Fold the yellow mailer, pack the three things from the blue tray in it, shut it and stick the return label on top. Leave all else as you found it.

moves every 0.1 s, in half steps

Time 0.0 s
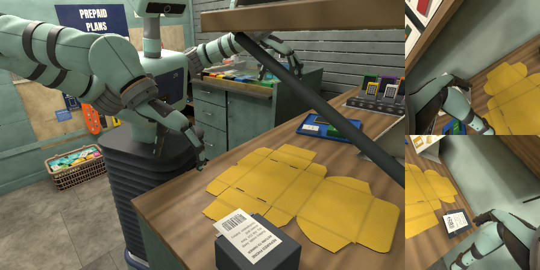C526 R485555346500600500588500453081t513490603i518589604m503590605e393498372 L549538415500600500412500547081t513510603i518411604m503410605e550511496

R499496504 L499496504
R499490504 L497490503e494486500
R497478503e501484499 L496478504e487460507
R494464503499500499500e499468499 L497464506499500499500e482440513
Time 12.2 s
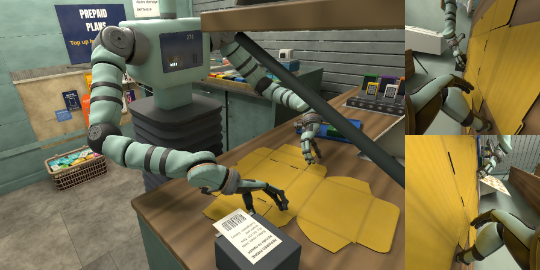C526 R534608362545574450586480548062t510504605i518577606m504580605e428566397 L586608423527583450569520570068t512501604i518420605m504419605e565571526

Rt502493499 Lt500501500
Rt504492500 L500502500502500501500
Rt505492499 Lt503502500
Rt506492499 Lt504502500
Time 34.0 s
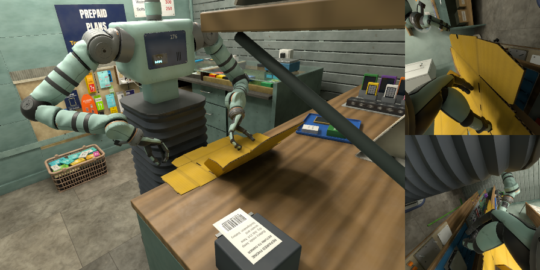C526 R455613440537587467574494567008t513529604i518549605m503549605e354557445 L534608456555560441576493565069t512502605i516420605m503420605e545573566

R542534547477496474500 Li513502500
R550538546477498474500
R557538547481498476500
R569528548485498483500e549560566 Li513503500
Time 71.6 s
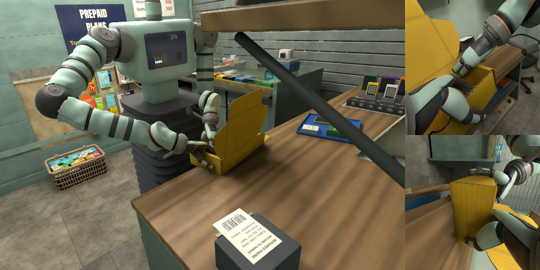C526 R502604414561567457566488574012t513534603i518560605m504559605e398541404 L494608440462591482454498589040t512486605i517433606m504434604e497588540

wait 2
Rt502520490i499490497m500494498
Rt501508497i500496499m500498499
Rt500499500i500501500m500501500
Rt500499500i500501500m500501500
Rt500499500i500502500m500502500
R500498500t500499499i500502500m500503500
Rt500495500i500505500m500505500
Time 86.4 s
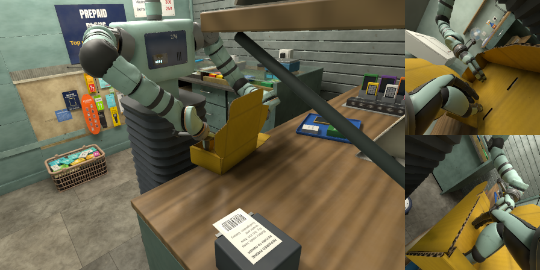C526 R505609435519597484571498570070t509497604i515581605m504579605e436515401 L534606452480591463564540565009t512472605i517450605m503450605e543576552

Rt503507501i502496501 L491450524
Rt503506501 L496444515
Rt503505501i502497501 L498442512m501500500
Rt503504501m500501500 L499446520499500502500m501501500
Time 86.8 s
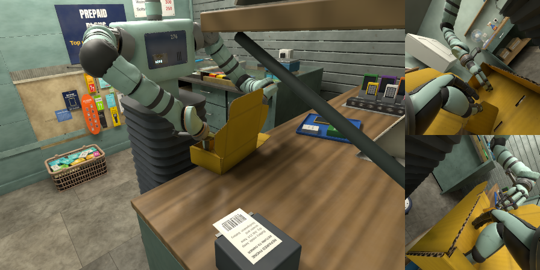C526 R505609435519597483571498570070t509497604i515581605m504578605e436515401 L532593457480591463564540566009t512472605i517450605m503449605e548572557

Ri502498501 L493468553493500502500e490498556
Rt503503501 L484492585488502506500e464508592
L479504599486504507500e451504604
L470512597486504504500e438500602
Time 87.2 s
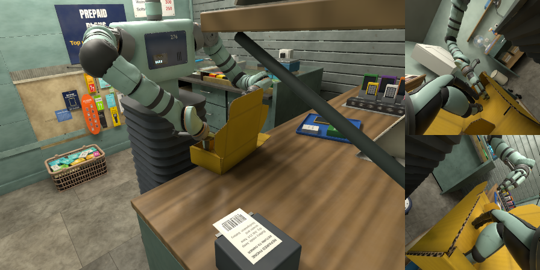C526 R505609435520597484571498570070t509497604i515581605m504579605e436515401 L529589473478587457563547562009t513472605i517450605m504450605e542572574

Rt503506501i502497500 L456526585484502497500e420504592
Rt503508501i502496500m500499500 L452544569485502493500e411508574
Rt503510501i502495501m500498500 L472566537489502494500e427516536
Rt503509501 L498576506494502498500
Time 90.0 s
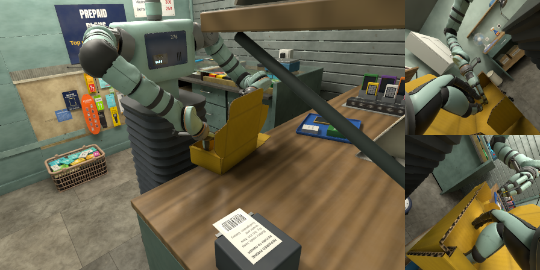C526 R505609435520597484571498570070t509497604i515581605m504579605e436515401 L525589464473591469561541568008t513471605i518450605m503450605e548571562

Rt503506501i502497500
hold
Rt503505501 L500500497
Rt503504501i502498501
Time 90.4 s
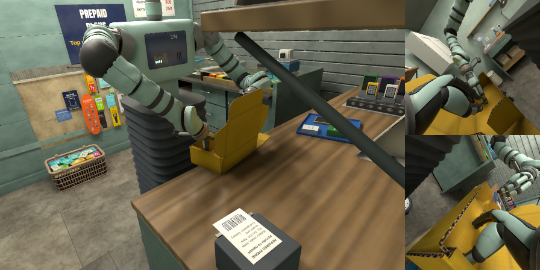C526 R505609435519597483571498570070t509497604i515581605m504579605e436515401 L525589464473591469561541568008t513471605i518450605m503450605e548571562

L500498497
Rt503503501
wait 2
Rt503505501i502497501 L509498518505502491500
Rt503507501i502496501m500499500 L522498546508506478500
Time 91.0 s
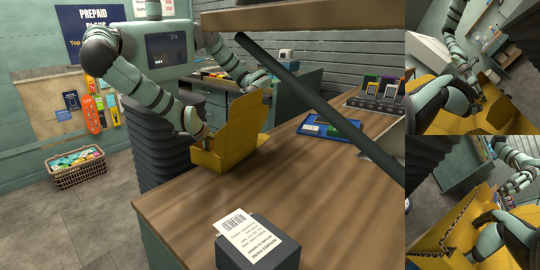C526 R505609435519597484571498570070t509497604i515581605m504579605e436515401 L527589467478593471564536568008t513471605i518450605m503450605e549570563

Rt503508501 L531500564510508469500e520468548
Ri502495501 L532500568511508468500
L532500568511508468500
Rt503507501i502496501 L532500568511508468500
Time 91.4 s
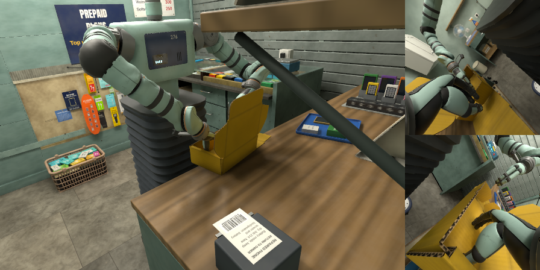C526 R505609435520597484571498570070t509497604i515581605m504578605e436516401 L535589483500598479574514566008t513471605i518450605m503450605e554562575

Rt503506501 L519516565512508473500
Rt503505501i502497500m500501500 L499538564509506479500
Rt503504501i502498500 L484560551506502487500e454516547
L476576532e442534533
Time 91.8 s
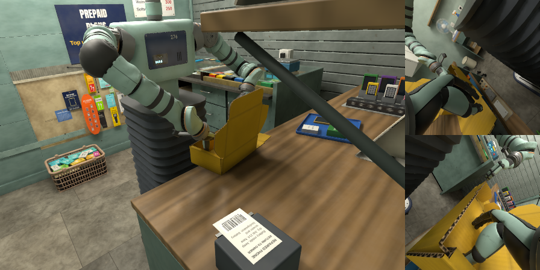C526 R505609435519597483571498570070t509497604i515581605m504579605e436516401 L535598495513598483577501564008t513471605i518450605m503450605e549559587

Rt503503501 L485578516e450534516
L497572500e464532499
L509548489
L520516482
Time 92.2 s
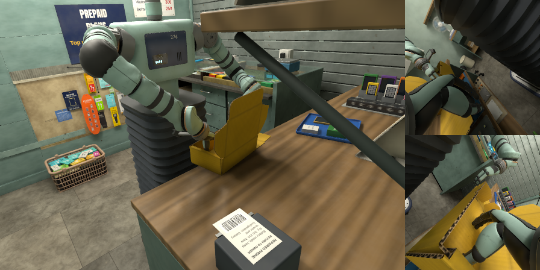C526 R505609435520597483571498570071t509497604i515580605m504579605e436516401 L534613496513598484577501564008t513471605i518450605m503450605e541566587

Ri502499501 L526500480
L529498480
Rt503504501i503498501 L529498480
Rt503507501i503496501m500499500 L528496479m500501500
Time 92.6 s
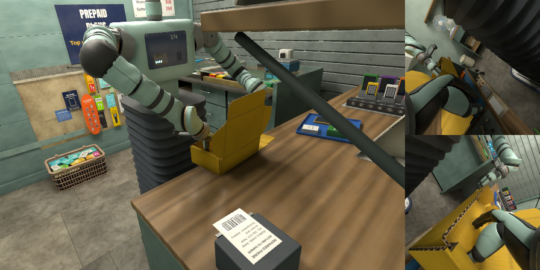C526 R506609435519597483571498570072t509496604i514581605m503579605e436516401 L541613492513598484577501564009t513471605i518450605m504449605e545566583

R497514497t504510501i503494501m500498500 L528498479
Rt504512501i503493501 L528498479
L521496484m500502500
Rt503510501i504494501
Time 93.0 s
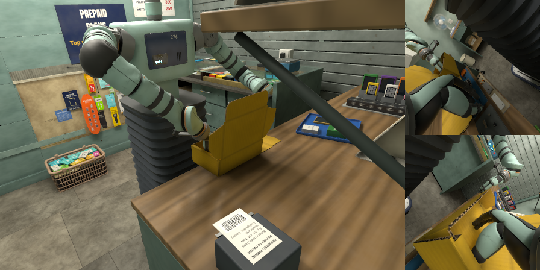C526 R506609435519597483571498570070t509497604i514581605m503578605e436516401 L545613488513598484577500564009t513471605i518450605m504450605e548565579

Rt504508501i504495501m500501500 L497500503494496492500m499502500e479510514
Rt503506501i504496501 L486504514485488483500
Rt503505501i504497501 L479508519481484476500
Rt503504501m500501500 L480512515479482475500
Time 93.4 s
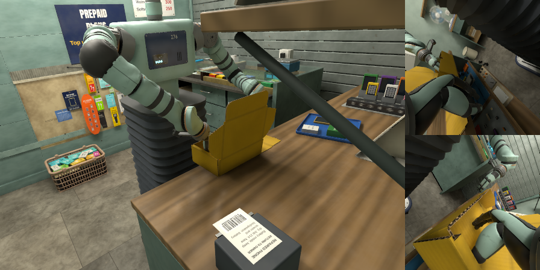C526 R506609435519597483571498570071t509497604i514581605m503578605e436516401 L543615491527593475571498570008t513471605i518450605m503451605e539569586

Ri503498501 L485514509479482475500m500499500
L487518503479484475500
Rt503504501 L490522500477484474500e398528517
Rm500501500 L491524498477482474500e396526508
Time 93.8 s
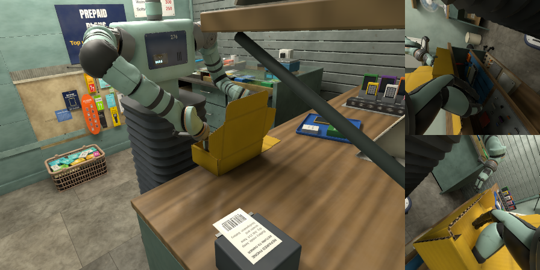C526 R506609435520597483571498570071t509496604i514581605m503579605e436516401 L542619491545582466562498578008t513471605i518450605m503450605e519574592

Rt503503501 L491526495480482474500
Ri504499500 L492526494480482474500
L494518495484488482500
Rt504504501i504498500
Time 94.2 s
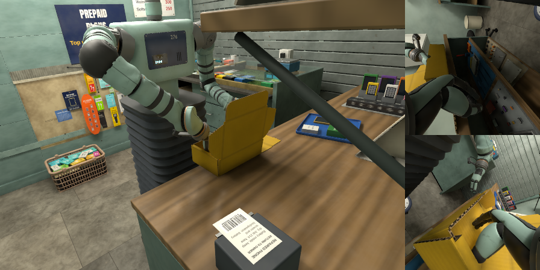C526 R506609435520597483571498570071t509496604i514581605m503580605e436516401 L541624490563567461552500586008t513471605i518450605m503450605e502578592

L498500499500498497500
hold
L500498497500500500500
Rt504503501i503498501
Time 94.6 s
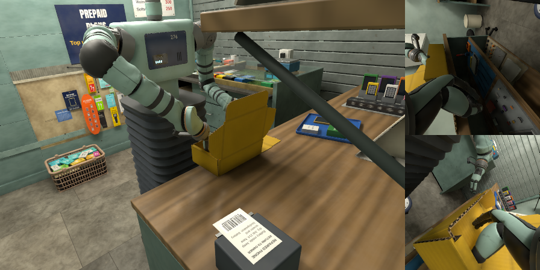C526 R506609435519597483571498570071t509496604i514581604m503580605e436516401 L541624490564567462551500586008t513471605i518450605m503450605e500578592

L506498489
L516498477
L522496469
Ri504499501 L524496468
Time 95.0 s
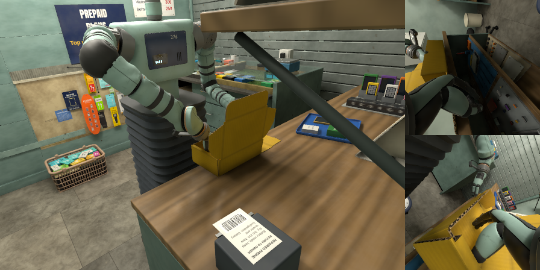C526 R506609435520597483571498570071t509496604i514581605m503580605e436516401 L544623486564567462551500586008t513471605i518450605m503450605e503580588

L522480479
L518456497
Rt504504501i503498500 L518444510496504505500t500506500i500494501m501494500e526486519
Rt504506501i503497500m500499500 L519442515493508512500t500504500i500496501m501495500e556472533
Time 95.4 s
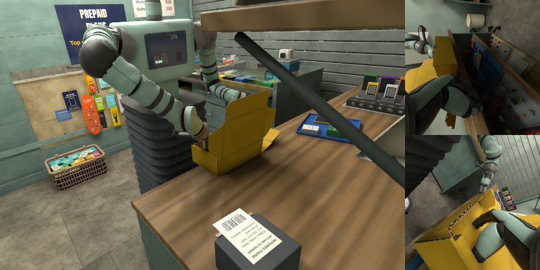C526 R506609435520597483571498570071t509496604i514581605m503580605e436516401 L549614485561568459553503585013t512473605i518448605m504448605e508579588

Rt504507501i503496501 L519440508488512518500t500505500i499495500m501493500e583460537
Rt504506501 L518440500485516521500t500505500i500495500m500492500e596452532
Ri503497501 L514442493485518521500
Rt504505501 L509442486485518521500t500508499i500492500m499488499
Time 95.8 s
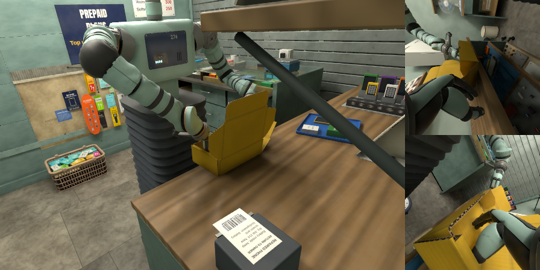C526 R506609435520597483571498570071t509496604i514581605m503579605e436516401 L551602485545571446561520576025t512479605i518442606m504440605e528569595

Rt504504501m500501500 L502446476486516520500t500511500i500490500m499485499
Ri503498501 L491454467490516518500m499486499
L483458460490516515500m500490499
Rt504504501 L481458456491514514500t500501500i500500499m500497500e531500468
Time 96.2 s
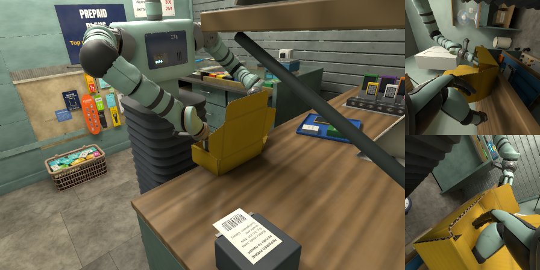C526 R506609435520597484571497570071t509496604i514581605m503580605e436516401 L549592477528571436566534567046t512488605i518433606m503426604e542562592

L480464458493512512500t500504500i500496500m500495500
L477476458492512509500m500497500
L477484458492510509500m500498500
L477488458492510509500i500498500
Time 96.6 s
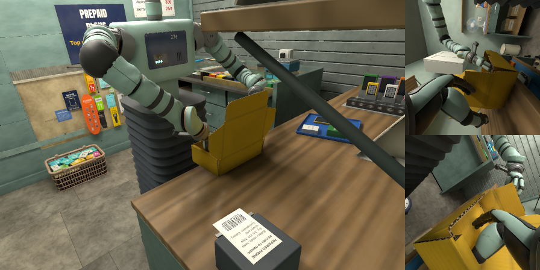C526 R506609435520597484571497570071t509496604i514581605m503580605e436516401 L544587468517569430568543559052t512492605i518430606m503424604e546564584

L477492458492508509500t500503500i500497500m500498501
L480498455492504509500m500499501
L480506455492502509500t500504500i500496500m500497501
L481512456491500511500m500501501
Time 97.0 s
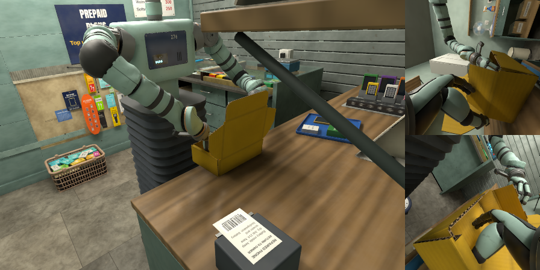C526 R506609435520597484571497570071t509496604i514581605m503580605e436516401 L539588458510565425567552554056t512495605i518429606m503422605e545570575

L482518459494500508500i500495500m500503500
L483524460497500503500t500502500m500501500
L484528466504500495500i500498500
L486526473513500485500t501496500i500504500m500501500
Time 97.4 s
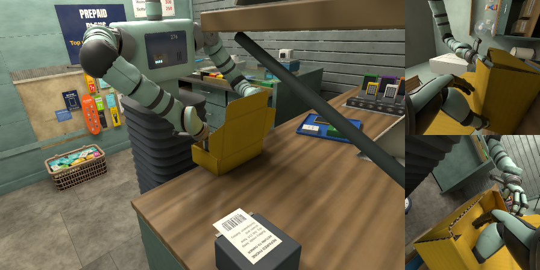C526 R506609435520597484571497570071t509496604i514581605m503580605e436516401 L536593450510565425567551554060t512497605i517425606m503423605e542575567

L493518484514498486500t501487500i500510500m500504500
L498508493t502476497i500517498m500508499
L501502498501500498500i500516498
L498498499t501487499i500510499
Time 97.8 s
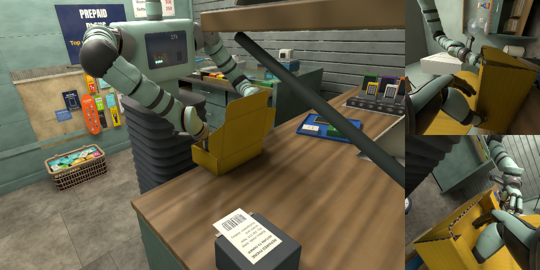C526 R506609435520597484571497570072t509496604i514580605m503580605e436516401 L536596449514568428569546556042t512488605i517438604m503431605e544574564

Lt501496499i501500500m500500501
Lt501498500i501497501m500498501
Rt504505501 L498502496505500491500t501498500
L502508494512500479500t501499500m500501500
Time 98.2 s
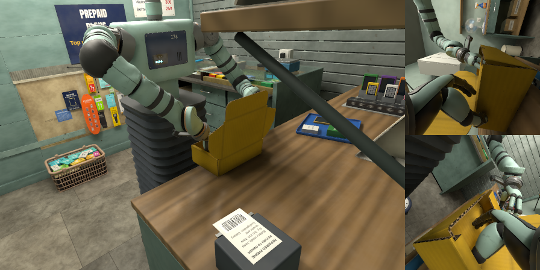C526 R506609435520597484571497570072t509496604i514581605m503580605e436516401 L536596449517569430571541557045t512490605i518435605m503429605e544574564

L506514492519498474500m500505500
L509518492520498475500i500501500
L509518495524500481500i500501500m500505500
L507520498527502486500i500501500m500505500
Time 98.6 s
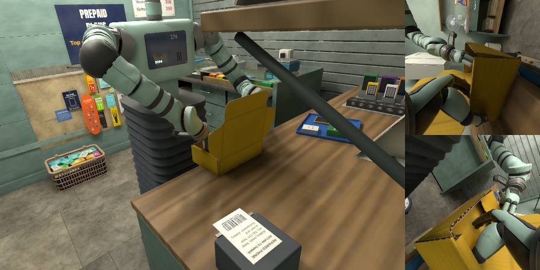C526 R506609435520597483571498570071t509497604i514581605m503580605e436516401 L538600448529576442576518562043t513489604i517434605m503435605e545574559

Rt504503501 L506522499529502493500m500505500
L504524501533502498500m500505500
L506522499534502502500t500495500i500503500m500501500e520488460
L506520499534502509500t500492499i500505499m500501499
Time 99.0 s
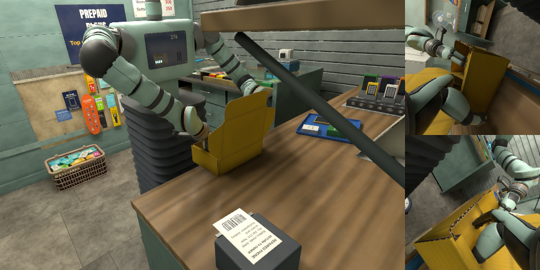C526 R506609435520597483571498570071t509496604i514581605m503580605e436516401 L539606449528588461577503563039t513487604i517435606m503438606e549572551

L506512499524500509500t500492499i500506499m500501499
Rt504504501 L504504501510500503500t500493499i500506499m500503499
L503500503t500494500i500506500m500504500
L503500503t500494500i500506500m500504500
